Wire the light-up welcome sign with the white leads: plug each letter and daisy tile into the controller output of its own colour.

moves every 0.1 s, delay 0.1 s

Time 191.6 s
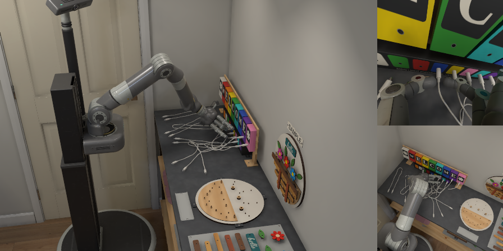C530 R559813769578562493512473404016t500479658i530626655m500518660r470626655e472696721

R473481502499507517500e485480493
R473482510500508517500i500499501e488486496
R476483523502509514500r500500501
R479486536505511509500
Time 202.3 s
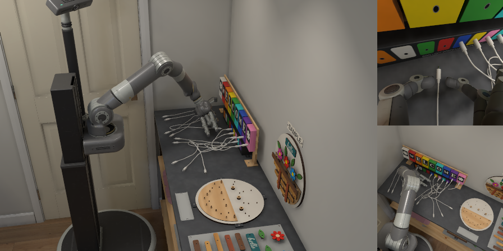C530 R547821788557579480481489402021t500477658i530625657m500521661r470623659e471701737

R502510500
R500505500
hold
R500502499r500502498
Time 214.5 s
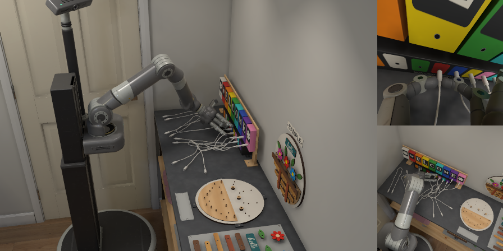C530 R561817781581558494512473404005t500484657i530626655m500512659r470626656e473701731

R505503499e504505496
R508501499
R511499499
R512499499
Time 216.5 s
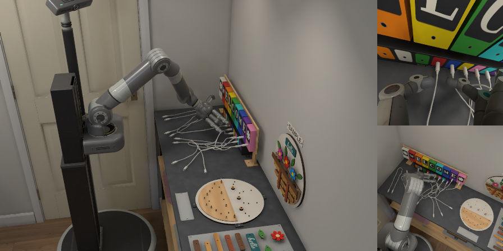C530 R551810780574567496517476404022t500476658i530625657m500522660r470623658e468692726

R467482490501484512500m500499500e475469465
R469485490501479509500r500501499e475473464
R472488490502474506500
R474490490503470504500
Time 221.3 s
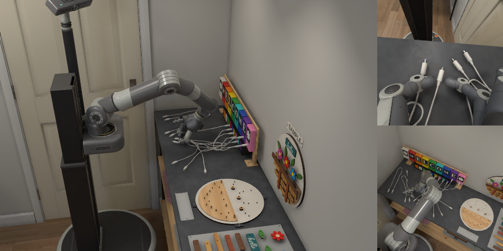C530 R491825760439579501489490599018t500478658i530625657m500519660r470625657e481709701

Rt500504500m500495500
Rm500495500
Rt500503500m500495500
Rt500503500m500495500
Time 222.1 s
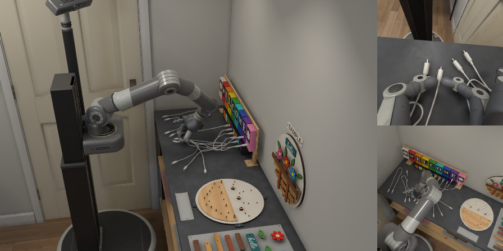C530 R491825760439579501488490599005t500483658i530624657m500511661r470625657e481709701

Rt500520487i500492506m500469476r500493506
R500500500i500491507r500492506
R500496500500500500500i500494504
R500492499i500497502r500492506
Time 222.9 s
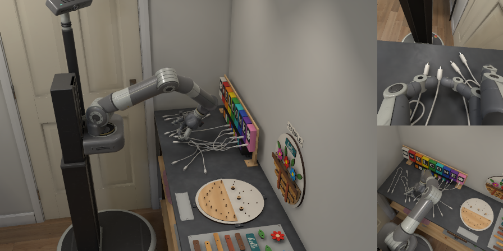C530 R491820760439580502489489599004t500484659i530604673m500511661r470610668e479706701

R500494500t500510494i500503498m500483490r500492505
Ri500506496r500492505
Ri500507495m500483489r500491504
hold
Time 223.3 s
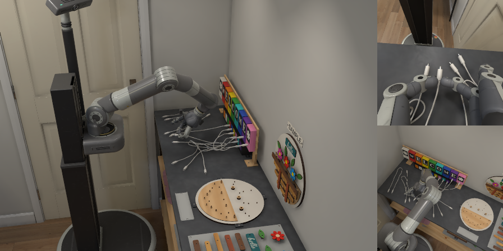C530 R491818759439579501489489599004t500484659i530600675m500511662r470601674e478704700

R500498501500502500500i500507496r500495502
R503489505500512500500
R507480509500523500500
R509478510500528499500t500511493m500482488
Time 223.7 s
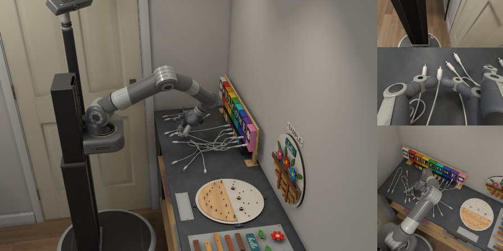C530 R493813762441580512507490599004t500484659i530606672m500511662r470594676e476701697

R509482509500528499500t500513492m500479486
R509487509500528500500t500515490m500476483
R509491509500529500500t500517489i500501499m500473480
R509495509501529499500t500519488m500471478
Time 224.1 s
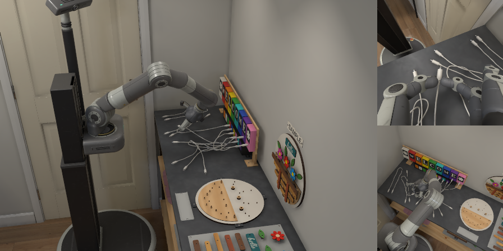C530 R496807766450580532543490590004t500484659i530607671m500511662r470594676e471695692

R509496509501528499500t500520486m500468475e485487484
R510497508500528500500
R510497508500529500500t500520486
R509497508500529499500
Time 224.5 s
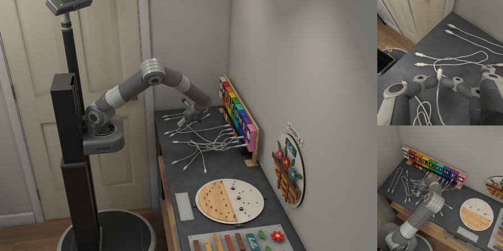C530 R501806771469581550577490563004t500484659i530603673m500511662r470594676e465689686

R509497509500528499500
R509497509500528499500
R510498509499528499500
R511499509499528499500
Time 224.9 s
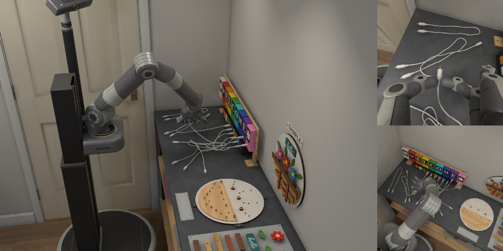C530 R506804775493581558596490525004t500484659i530603674m500511662r470594676e457681686

R513501510500528499500
R515502509500528500500
R516502509499528500500
R516503510499528499500
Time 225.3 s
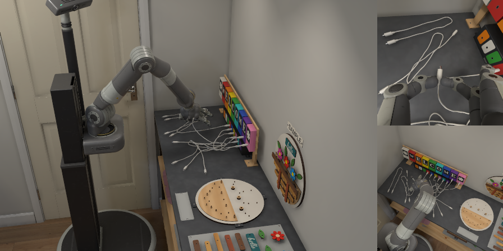C530 R513805778518582555598491482004t500484659i530603674m500511662r470594676e453676692

R516503511499528499500
R515503511499527500500
R515502511499526499500e493495541
R515502509499525499500e495498537
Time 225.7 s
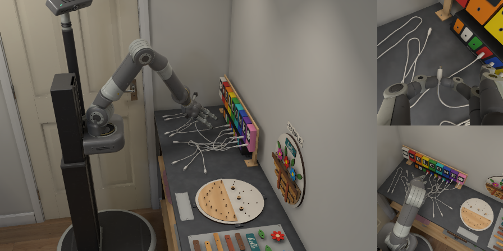C530 R521806783540582540579490440004t500484659i530603674m500511662r470594676e450673711

R515502508499524500500e496500536
R516503510499523500500
R520506511499524500500
R525508512499525500500
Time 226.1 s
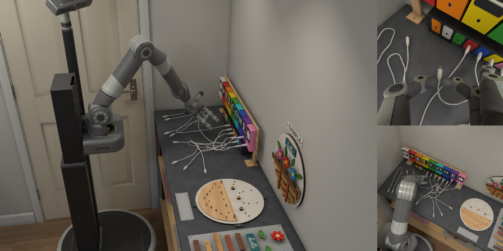C530 R528807786551583525556490418004t500484659i530603674m500511662r470594676e449673722

R529511512499524500500
R531512511499521500500
R532513510499517499500
R531511508499512499500
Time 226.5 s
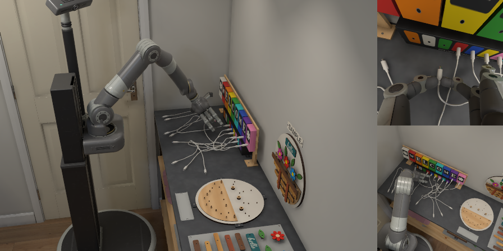C530 R541812790555583505524490404004t500484659i530603674m500511662r470594676e456682735

R528509506500507499500
R522506505500503500500t500520487m500469476
R511502502500501500500t500519487
Rt500518488i500504497m500472479r500499501
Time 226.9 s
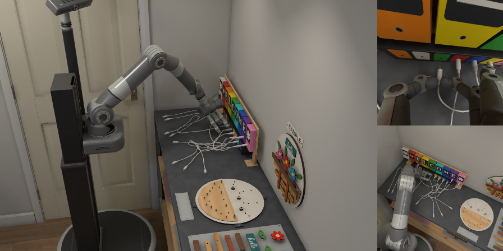C530 R552816792555583499515489402003t500484659i530603674m500511662r470594676e463692739

R500499499t500515491i500502499m500476484r500495502
Rt500512493m500481488
Rt500511494i500507495m500482489r500510495
Ri500507495r500518490
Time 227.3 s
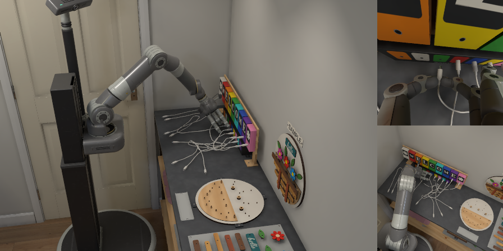C530 R552816792556583499515489402003t500484659i530604673m500511662r470590678e464692739

Ri500507495r500518490
Rt500511493r500518489
Ri500507495r500515490
Ri500507495r500512491
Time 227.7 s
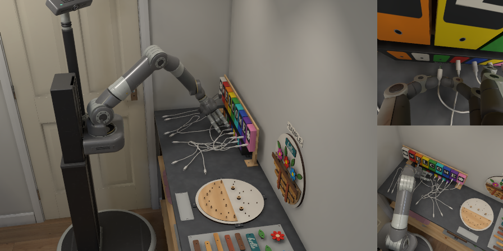C530 R552816792556583499515489402003t500484659i530606672m500511662r470615664e464692739

Ri500507495r500510492
Ri500507495
hold
hold
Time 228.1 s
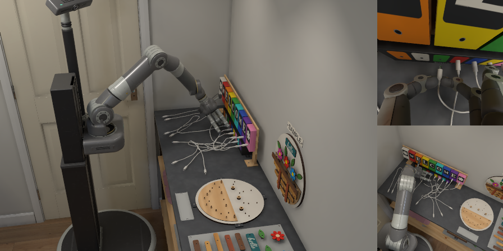C530 R552816792556583499515489402003t500484659i530608670m500511662r470624657e464692739

R496500501
R494500500
hold
hold
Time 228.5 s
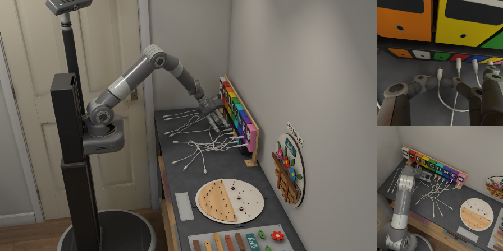C530 R551816792556583499515489402003t500484659i530609670m500511662r470625657e463691739

R500500500
hold
Ri500507495r500501499
hold
Ri500507495
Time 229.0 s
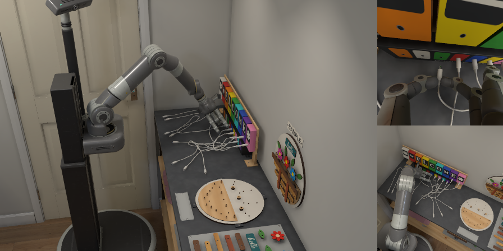C530 R551816792556583499515489402003t500484659i530610669m500511662r470625656e463691739

Ri500507494
Ri500507494
hold
R500500499i500507494
hold
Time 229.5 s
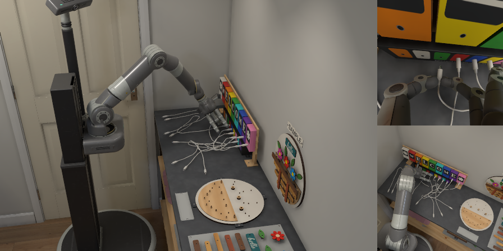C530 R551816792556583499515489402003t500484659i530619662m500511662r470626656e463691739

hold
hold
R504500501
R509499501
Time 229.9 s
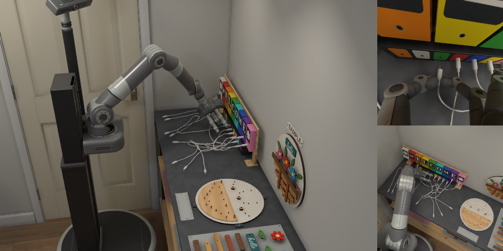C530 R551816792556583499515489402003t500484659i530622660m500511662r470626656e463691739

R511499501
R510499501
R508499502
R506500502500499499500
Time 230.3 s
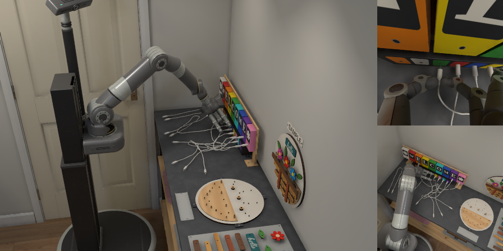C530 R556815792556583499515489402003t500484659i530622660m500511662r470626656e465693739

R505500502
R504499501
R505499500
R506500499
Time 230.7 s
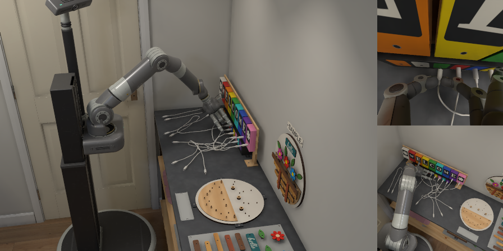C530 R557815793556583500515489402004t500484659i530622660m500511662r470626656e466695739

hold
hold
hold
Rt500506497i500503498m500490495
R501500500t500500501i500501500m500499500
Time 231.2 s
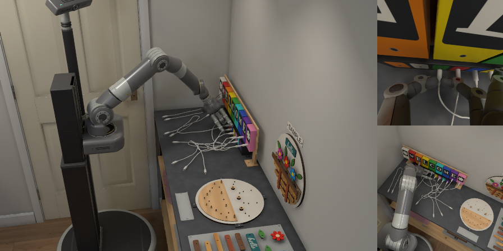C530 R558816793556583500516489402003t500484659i530622659m500511662r470626656e466695739

Rt500498500m500501500
R501500500500500499500t500497500i500499501m500503500
R500502499498500494500t500495500m500505500
R499504500496500488500t500492499i500502499m500510499e486499525
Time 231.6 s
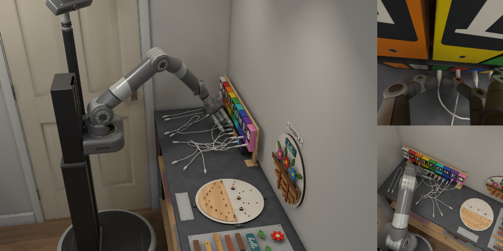C530 R558816792558582499515488402007t500482659i530621660m500512662r470626656e466695739

R498504501495499485500t500492499i500502498m500509499r500499501e485502530
R499504500495499484500t500496499i500502498m500506499
R500504499495499484500t500500499i500503498m500502499
R500504500495498485500i500504496
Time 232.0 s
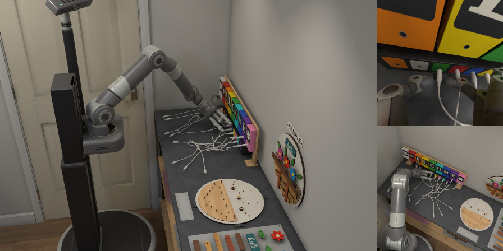C530 R558817792576565494513477404022t500475658i530622660m500521661r470625656e459697753

R500502501497498491500i500503497
hold
hold
hold
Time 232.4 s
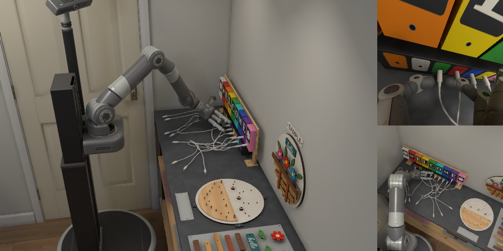C530 R559818793581558494512473404021t500476658i530624657m500521660r470625657e459699756

Rt500504500m500496500
Rt500505500m500495500
Rm500495500
Rt500504500m500495500
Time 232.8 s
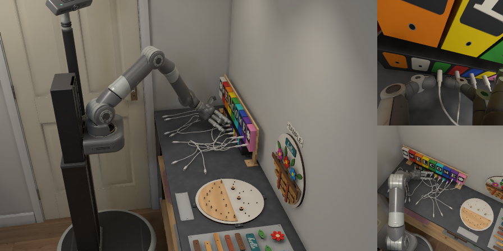C530 R559818793581558494512473404014t500480658i530624657m500517660r470625657e459699756

R500500499t500503500m500495500
Rt500503500m500495500
Rt500502498i500499501m500495497r500499501
Rt500509494i500494505m500484490r500495505
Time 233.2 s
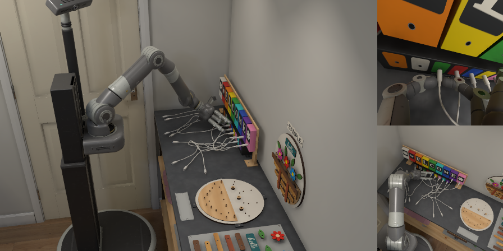C530 R558818792581558494512473404008t500482658i530624657m500513661r470625657e459699756

Rt500515490i500493506m500475482r500493506
Rt500517489i500492506m500473480r500493506
R500500500t500518489i500492506m500472480r500492506
Ri500492506r500492506
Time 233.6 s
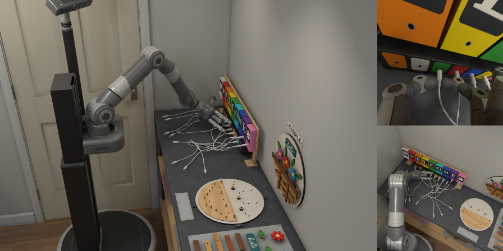C530 R559818792581558494512473404005t500483657i530617663m500512659r470618663e459699756

Rt500518489i500492505r500492506
R500500500i500492505r500492505
Ri500492505r500492505
Ri500508494r500509493
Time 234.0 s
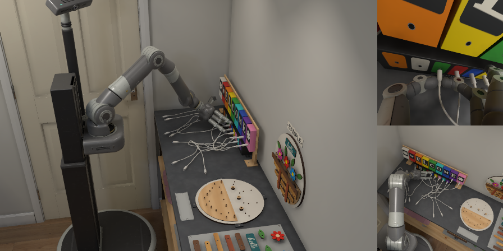C530 R559818792581558494512473404005t500484657i530607670m500512659r470608670e459699756

Ri500517488r500517487
Ri500517488
Ri500512491r500511491
Ri500506495
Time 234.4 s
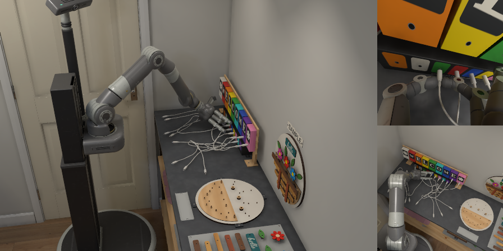C530 R559818792581558494512473404005t500484657i530622659m500512659r470622659e459699756

R500500500
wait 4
R501499500
R502498500
R504498500
